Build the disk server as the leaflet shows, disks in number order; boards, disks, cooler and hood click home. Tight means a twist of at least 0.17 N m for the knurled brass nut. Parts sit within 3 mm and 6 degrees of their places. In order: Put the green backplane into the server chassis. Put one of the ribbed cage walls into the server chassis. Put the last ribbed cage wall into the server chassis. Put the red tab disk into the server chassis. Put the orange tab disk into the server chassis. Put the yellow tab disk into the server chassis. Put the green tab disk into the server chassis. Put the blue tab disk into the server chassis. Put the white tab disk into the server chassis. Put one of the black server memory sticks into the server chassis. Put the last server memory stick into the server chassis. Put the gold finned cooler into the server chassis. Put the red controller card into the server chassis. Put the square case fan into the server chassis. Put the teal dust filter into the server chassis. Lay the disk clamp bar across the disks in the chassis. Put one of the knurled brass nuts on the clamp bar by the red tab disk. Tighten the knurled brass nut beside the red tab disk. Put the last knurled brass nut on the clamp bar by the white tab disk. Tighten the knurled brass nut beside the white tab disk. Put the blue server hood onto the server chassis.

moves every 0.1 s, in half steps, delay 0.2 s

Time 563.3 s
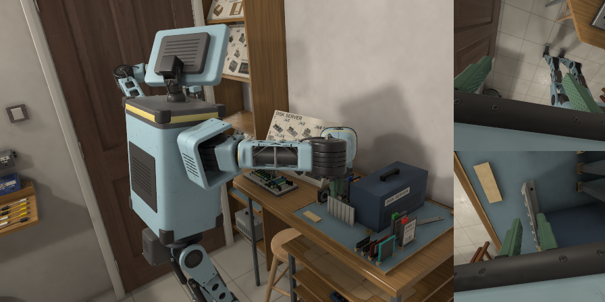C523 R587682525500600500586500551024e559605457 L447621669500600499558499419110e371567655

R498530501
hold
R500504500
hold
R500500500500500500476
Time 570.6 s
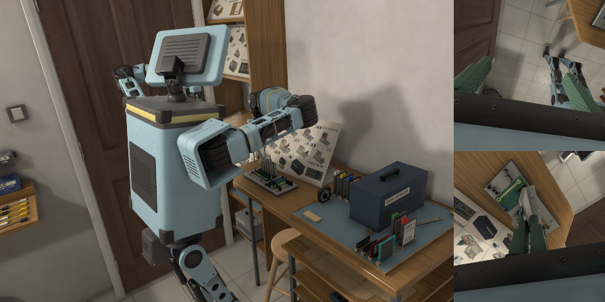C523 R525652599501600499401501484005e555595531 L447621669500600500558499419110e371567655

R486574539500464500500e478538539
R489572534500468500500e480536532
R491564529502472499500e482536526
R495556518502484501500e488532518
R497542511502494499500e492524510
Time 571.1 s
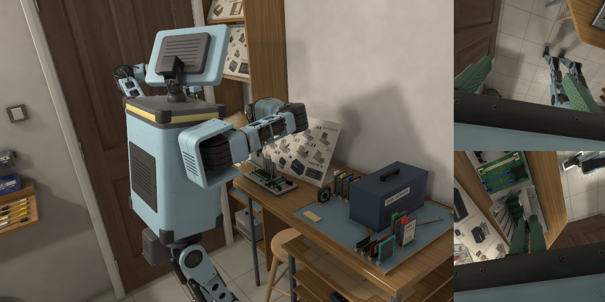C523 R521670610501600499412501453005e549606541 L447621669500600500558499419110e371567655

R499538504e494522508
R499536502500500500500
R498520501
hold
hold
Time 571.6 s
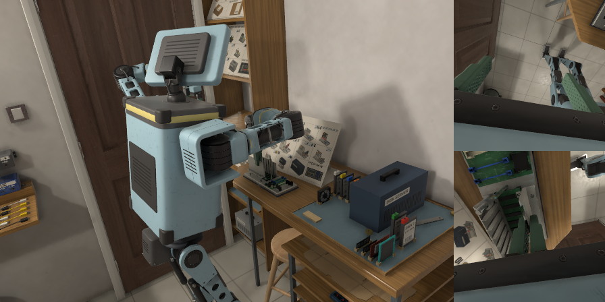C523 R521682612501600500414501449005e548611542 L447621669501600499558499419110e371567655

hold
R502506501
R505514503
R502518501498500501500
R500516500
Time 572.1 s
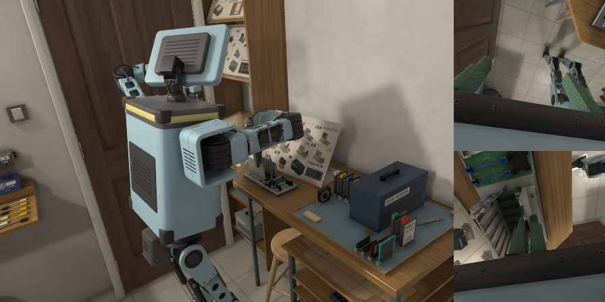C523 R521683612501600500414501449005e547612543 L447621669500600499558499419110e371567655

R500518500500500500500
R500516500
hold
R500502500
hold
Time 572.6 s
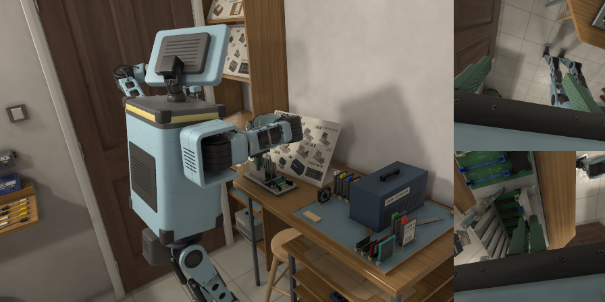C523 R521687612501600499414500449005e547614543 L447621669501600499558499419110e371567655

hold
R500500500
R500500500500500500513
hold
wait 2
R500498500
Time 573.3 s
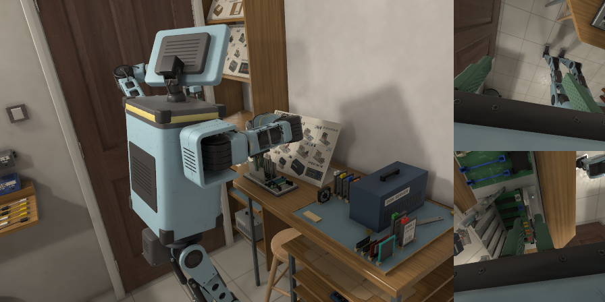C523 R521687613501600500414501448018e547614543 L447621669500600499558499419110e371567655

R500478500
R502454499
R502436499
R500426500
R503414497
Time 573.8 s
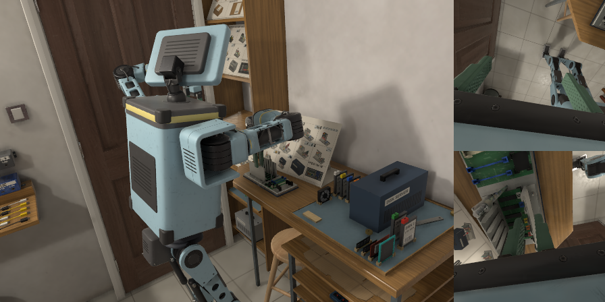C523 R521678612501600500414501449018e548609542 L447621669501600499558499419110e371567655

R511408487
R533434460
R556470433
R566492417
R568498415500500500510
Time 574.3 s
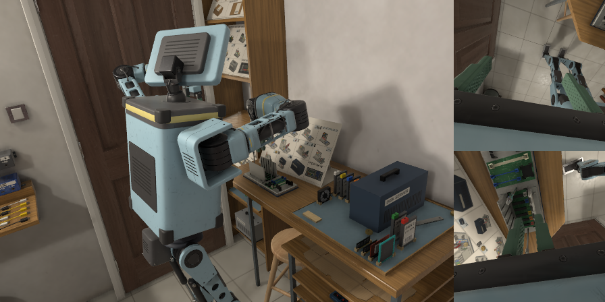C523 R528660604501600500414501449018e554599533 L447621669501600499558499419110e371567655

R566500417
R565502418498500501517e529494409
R566502417
R566500417498500501510
R566502417
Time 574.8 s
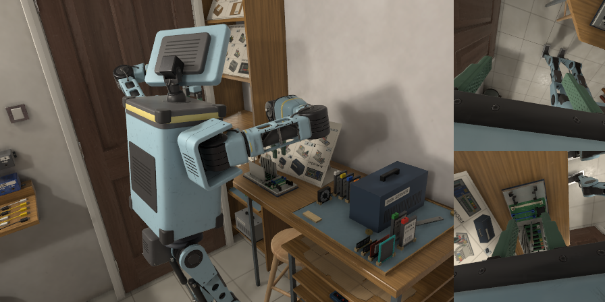C523 R546660581501600500414501448037e564599507 L447621669501600499558499419110e371567655

R566500417500500500509
R566500417
R566500417500500500509
R566502415e492500417
R566502417498500501510
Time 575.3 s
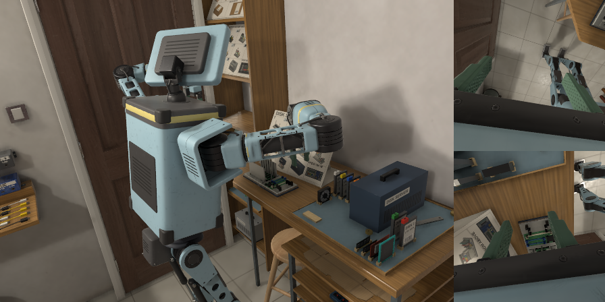C523 R565660558500600500414500448065e566601482 L447621669501600499558499419110e371567655

R566500417
R566498417500502500509
R566500417
R566502417
R566502417
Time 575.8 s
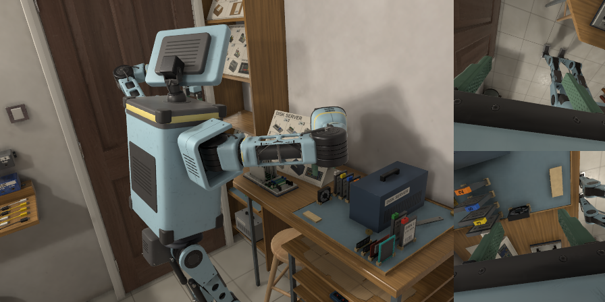C523 R581660538500600500414500449084e562602465 L447621669501600499558499419110e371567655

R566500417e480500458
R566500417e482498465
R568500417e486500471
R566504417
R567500419
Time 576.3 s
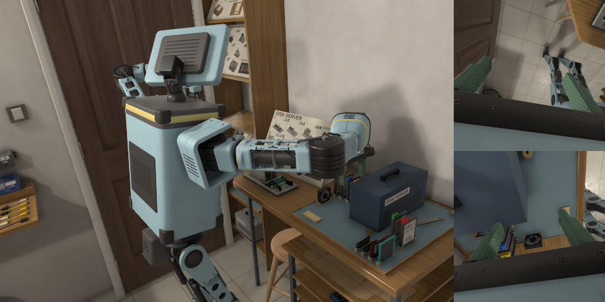C523 R601660512500600500414500449084e556603451 L447621669501600500558499419110e371567655

R566496417
R566502417
R566502417
R565504420
R559512428
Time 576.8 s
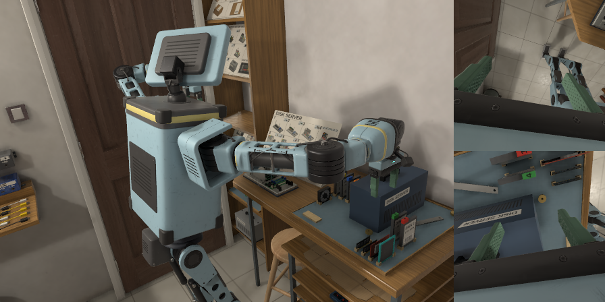C523 R620660490499600500414500449084e555604448 L447621669501600499558499419110e371567655

R549522443
R530534467
R513540488
R503528497
R500510500
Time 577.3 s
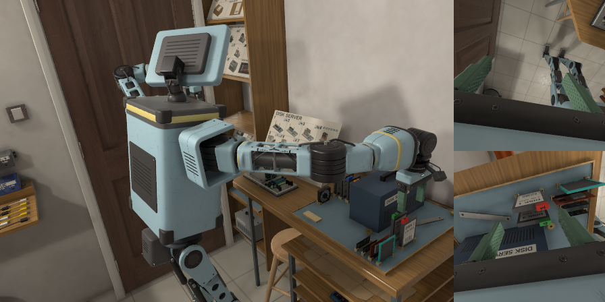C523 R630666477499600500414500449084e557606452 L447621669501600499558499419110e371567655

hold
hold
R498518499
R496536499e498504499
R498544499
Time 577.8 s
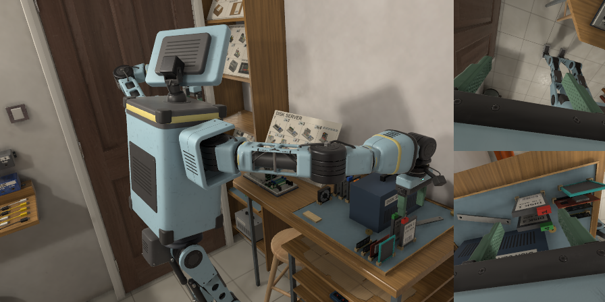C523 R630669477500600500414500449084e558607453 L447621669501600499558499419110e371567655

R500544500
R498546499
R500540500
R501530502
R501520502
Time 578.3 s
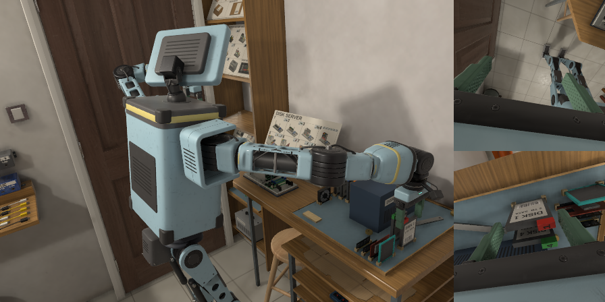C523 R630682476500600500414500449084e558611454 L447621669500600499558499419110e371567655

R500510500
hold
hold
R500500500500500500460
R500500500500500500460
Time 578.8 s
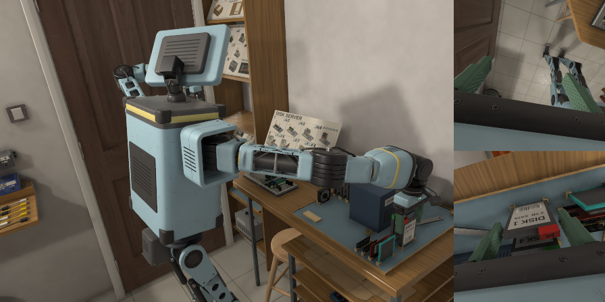C523 R630685476500600500414500449084e558612455 L447621669501600499558499419110e371567655

R500500500500500500460
R500500500500500500490
R500498500500500500490
R500490500500500500490
R500480500
R500468500
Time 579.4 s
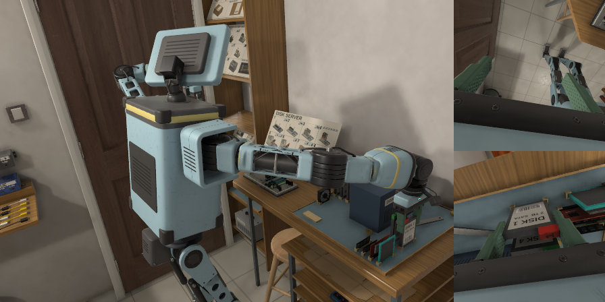C523 R630685476500600500414500449069e558612455 L447621669500600499558499419110e371567655

R500460500
R500458500
R500462500
R500476500
hold
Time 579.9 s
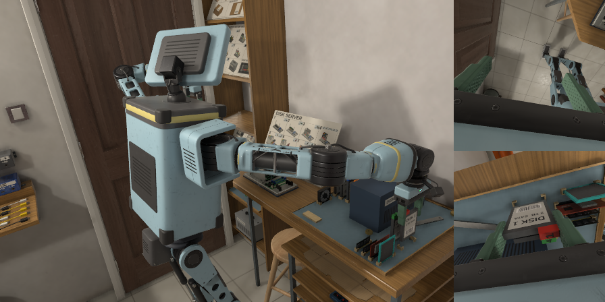C523 R630676476500600500414500449069e558609453 L447621669501600499558499419110e371567655

hold
hold
R500470500
R500436500
R500410500
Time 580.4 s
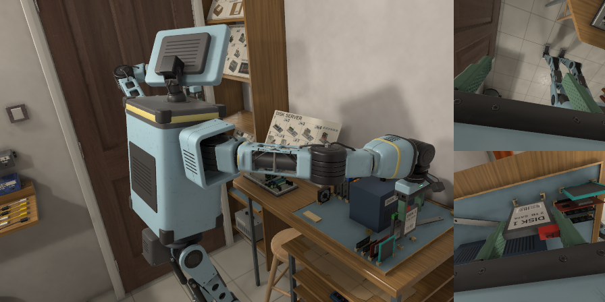C523 R630673476500600500414500449069e557608452 L447621669500600499558499419110e371567655

R497402505
R485406523
R470420543
R453446563e490478488
R443472578
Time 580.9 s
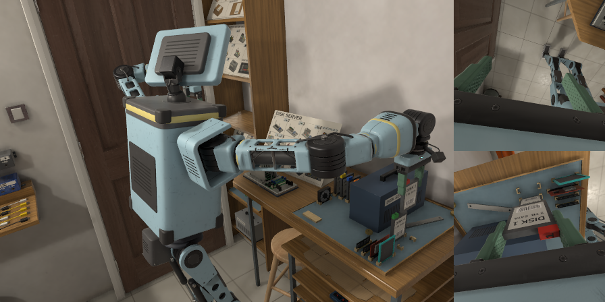C523 R626647481500600500414500449069e556601451 L447621669500600499558499419110e371567655

R438490585500500500500
R439498587
R439502587
R439502587
R437502588
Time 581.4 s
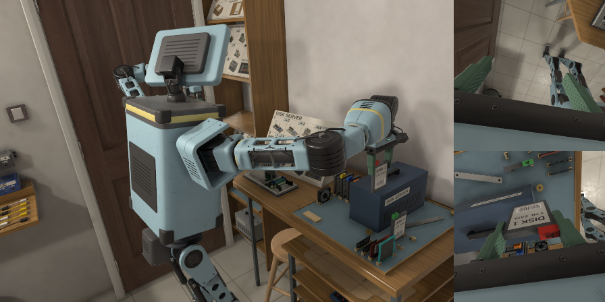C523 R610643504501600499414500449069e556599450 L447621669500600499558499419110e371567655

R437502588e511488526
R438500585
R438498585
R439500587
R439500587
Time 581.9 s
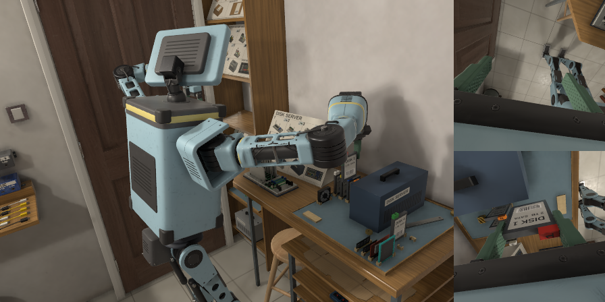C523 R595643525501600499414500449069e559597457 L447621669500600499558499419110e371567655

R438500585e516486558
R438500585e515484562
R438500585e514490567
R437500586e512492573
R439498587e507488577
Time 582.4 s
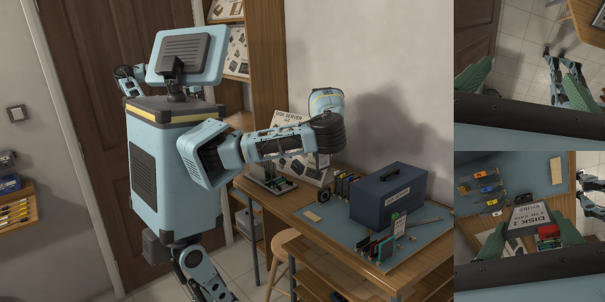C523 R578644549500600499414500449069e563594472 L447621669500600500558499419110e371567655

R439500587e503488580
R438502585501498502500e500492583
R438500585e494492585
R438498585
R438498585
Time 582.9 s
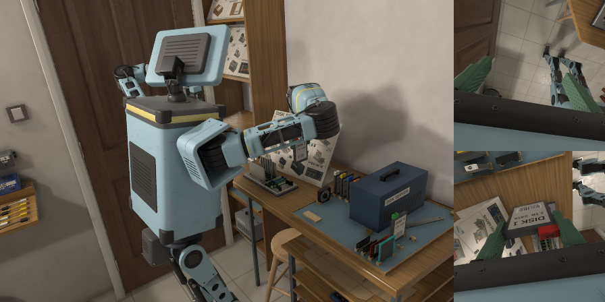C523 R559644575500600499414499448069e564591499 L447621669500600499558499419110e371567655

R438502585
R439500587
R439498587
R438498585
R438500585
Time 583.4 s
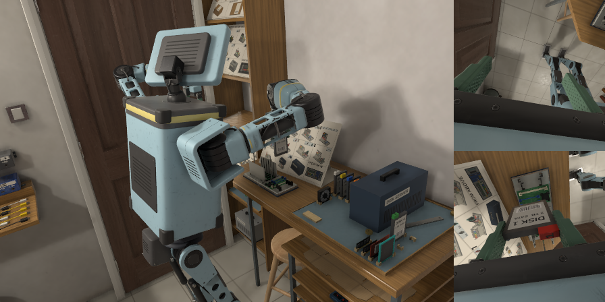C523 R544644596500600499414499448069e559590519 L447621669500600500558499419110e371567655

R438500585
R438500585
R440502585
R451504572
R461508554
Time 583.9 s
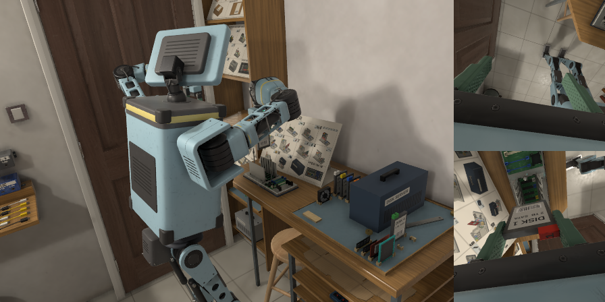C523 R527644620500600499414499448069e545591543 L447621669500600500558499419110e371567655

R477518535
R487528520
R496536507
R499538502
R500538500
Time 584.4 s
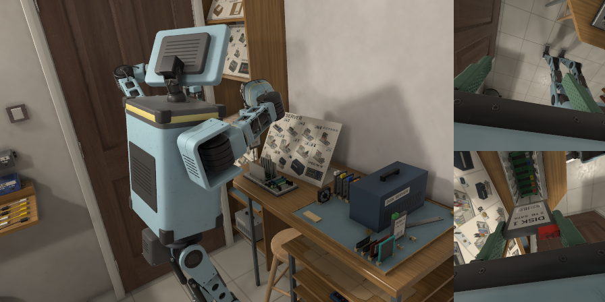C523 R519649631500600500414500448069e533595556 L447621669500600499558499419110e371567655

R500538500
R502538499
R500536500
R499522498
hold
